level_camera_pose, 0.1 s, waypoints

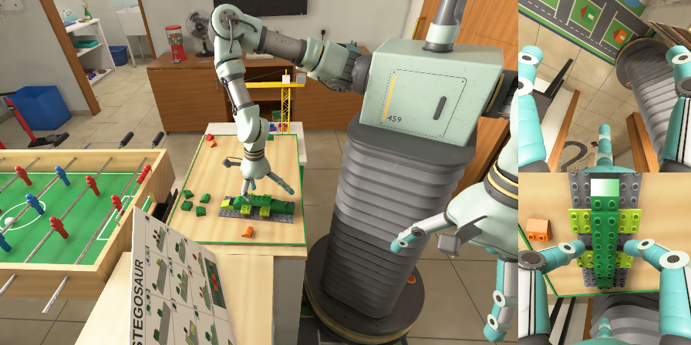R -36 619 669, -1 100 -1, 64 1 77, 105, tips 0 -34 146, 29 17 147, -98 57 126. L 270 368 221, 0 100 0, -84 0 54, 142, tips 0 82 147, 71 -41 147, -71 -41 147. Base. Camera 708, -3 62 78, 100 5 0
R491655417499600499564501577105t500500500i500500500m500500500 L568592305500600500416500554142t500500500i500500500m500500500 B500500500

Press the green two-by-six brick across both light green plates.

R491655417500600499563501577105t500499499i500500499m501499500 B499500500
